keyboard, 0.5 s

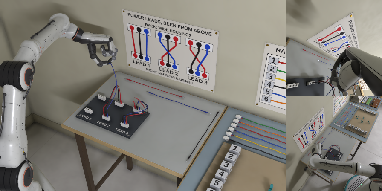R -217 1023 1464, 33 88 -33, 86 -15 48, 0, tips 24 55 154, 27 74 157, 9 64 89, -14 61 80, -31 59 73. Base. Camera 2030, -4 64 77, 100 6 0

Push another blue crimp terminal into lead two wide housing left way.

> d1 f57 s28 k26 q9 l13
